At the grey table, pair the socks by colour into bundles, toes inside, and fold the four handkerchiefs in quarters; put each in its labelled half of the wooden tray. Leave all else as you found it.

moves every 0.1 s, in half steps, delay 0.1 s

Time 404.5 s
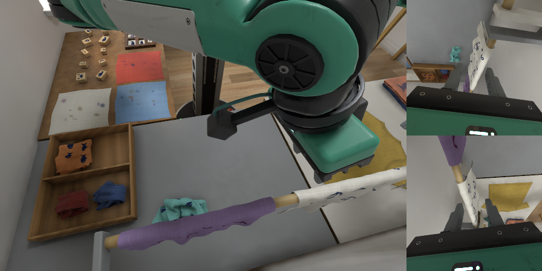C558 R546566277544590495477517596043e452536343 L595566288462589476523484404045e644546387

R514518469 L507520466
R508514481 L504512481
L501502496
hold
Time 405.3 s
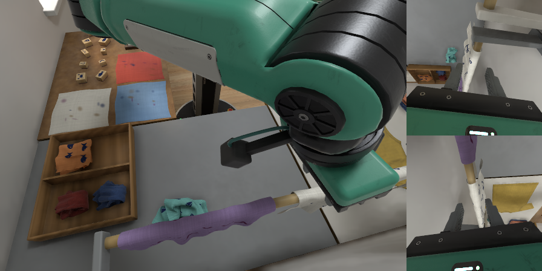C558 R549570272544590495477517596043e460539341 L597569281462589475524483404045e639547382

L496500502
R498498503
hold
hold
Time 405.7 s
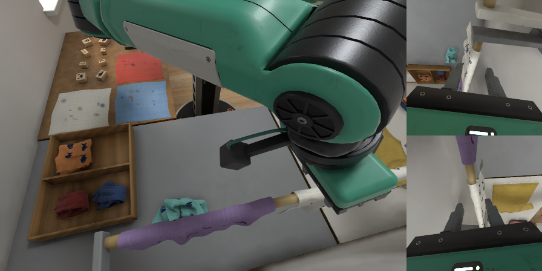C558 R549570271544590495477517596043e460539341 L596570281462589475523483404045e638547382

R499510502 L502508501500500500497
R500520500500500500497 L500520500500500500495e495506494
R498524499 L498524499
R497524501 L498522499
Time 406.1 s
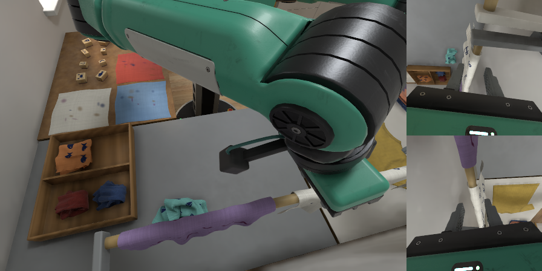C558 R549573271544590495477517596040e460540340 L596573281462589475523483404040e639548382

R497524501 L498524499
R500522500498500499496 L500522500500500500496
R500522500 L500522500
R499522502 L497520501
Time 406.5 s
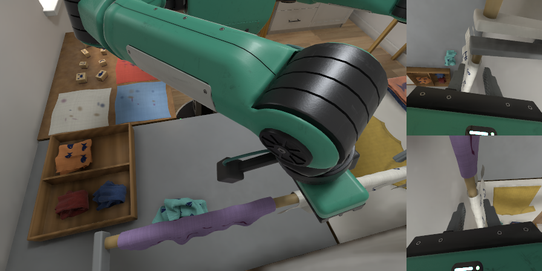C558 R549578270545589495477517596036e459543339 L596578280462589475523483404036e639550382

L497512501
R498502503
hold
hold
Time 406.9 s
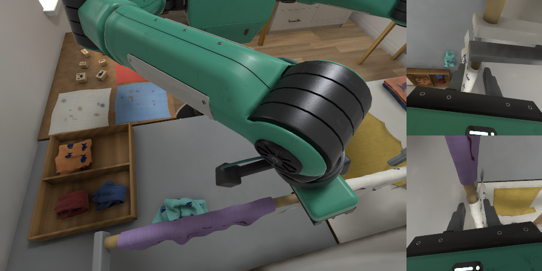C558 R549581270545589494477517596036e458544339 L596581279462589475523484404036e640552381

R501498503
hold
L499498504
L499496504
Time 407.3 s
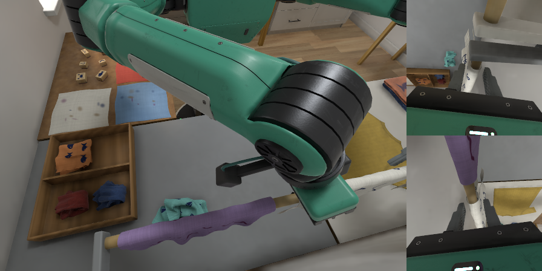C558 R549581270545589495477517596036e458545339 L596581279462589475523483404036e640552381

hold
hold
L499498504
hold
R498498503500500500496 L501498503500500500496
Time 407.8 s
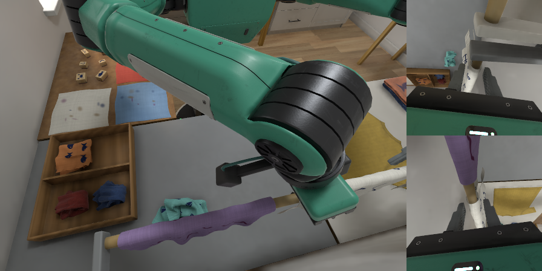C558 R549581270545589495477517596036e458545339 L596581280462589475523483404036e640552381

hold
R501498503500500500496 L498498503500500500496
R501498503
R499498504500500500496 L499498504498500499496
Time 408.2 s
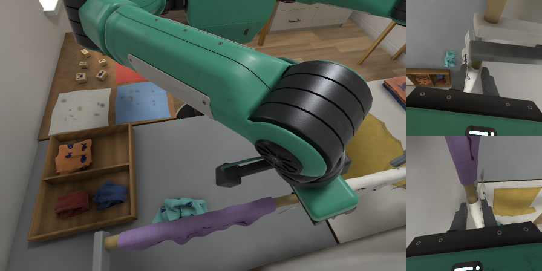C558 R549581270545589495477517596028e458545339 L596581280462589475523484404028e640552381

hold
R498496503500500500496 L501498503500500500496
L499498502
R501498503500500500496 L498498503500500500496
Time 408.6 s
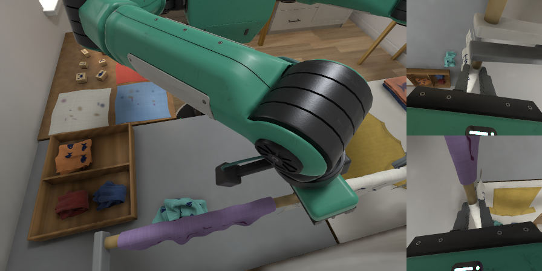C558 R549581270545589495477517596020e458545339 L596581280463589475523483404020e640552382

hold
R501498503500500500496
hold
L499498502500500500496
hold
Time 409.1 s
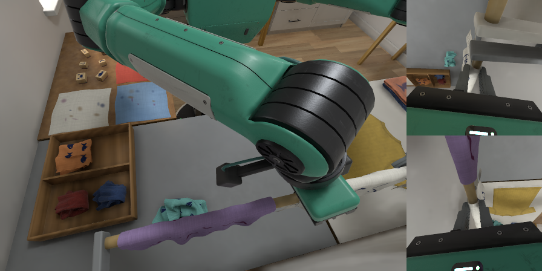C558 R549581270544589495477517596019e458545339 L596581280463589475523483404019e640552382

hold
hold
hold
R499498504
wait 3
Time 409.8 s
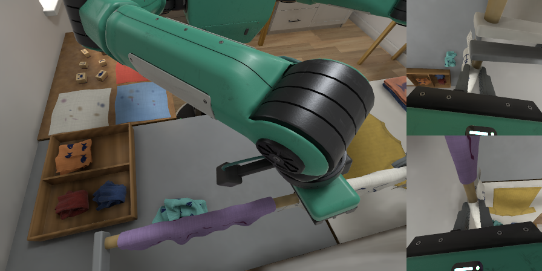C558 R549581270545589495477517596019e458544339 L596581280462589476523484404019e640552381

R499496504 L501496503
R499494504
R499494504 L499494504
R499492504 L499492504
R498492506 L499490504
R498490506 L499490504
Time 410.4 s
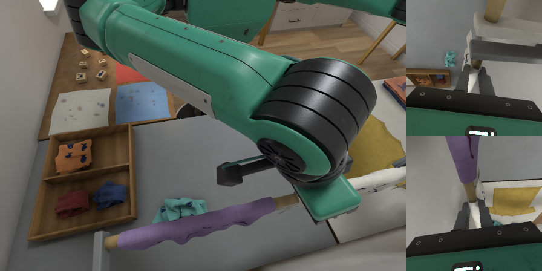C558 R549580270544589495477517596018e458544339 L596580280463589476523483404018e640552382

R497490505 L499490504
R498490506 L499490504
R498490506500500500506 L499488504
R498490506 L499488504
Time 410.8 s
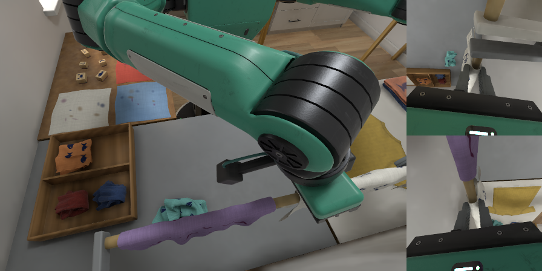C558 R549579270545589495477517596018e458544339 L596579280463589476523484404018e640551382

R498492503500500500506 L499490504500500500506
R498496503500500500506 L498494503500500500500
R499496504500500500506 L498496503500500500506
R499492504500500500506 L499494504500500500506
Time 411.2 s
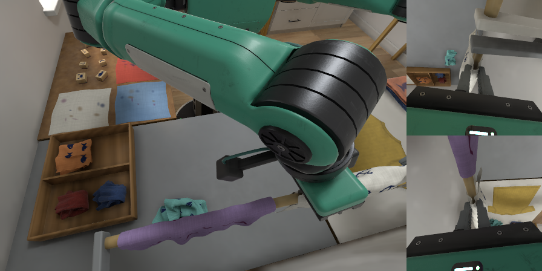C558 R549578271545589495477517596012e458543339 L596577280462589475523483404015e639550382

R499490504 L499494504500500500506
R499490504 L499490504
R499490504 L498488506500500500506
R499488504 L498488506
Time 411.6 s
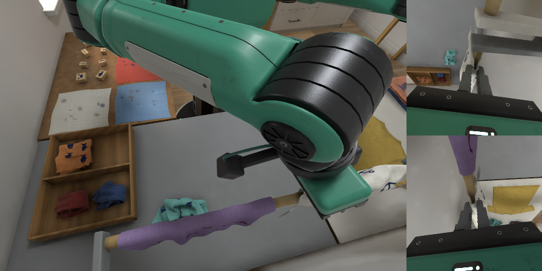C558 R549576271545589495477517596011e458542340 L596576280462589475523483404011e639550382

R499488504 L499490504
R498492503
hold
hold
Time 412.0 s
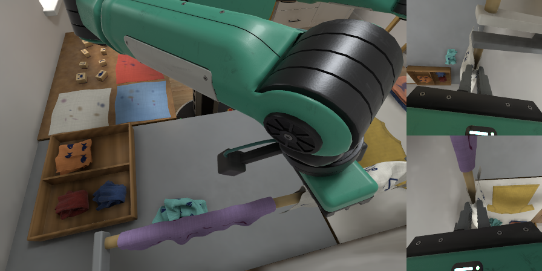C558 R549574271545589495477517596011e458542340 L596574281462589475523483404011e639549382

hold
hold
hold
hold
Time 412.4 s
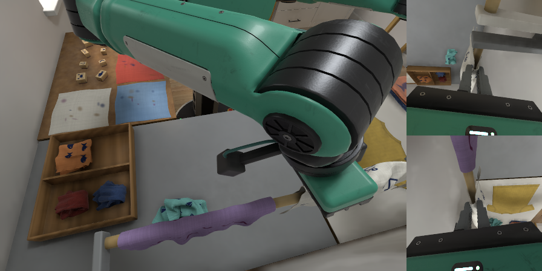C558 R549574271545589495477517596011e458542340 L596574281462589475523483404011e639549382

hold
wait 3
R499484504500500500490 L499482504500500500490
R499470504 L499468504
R498462506 L498462506
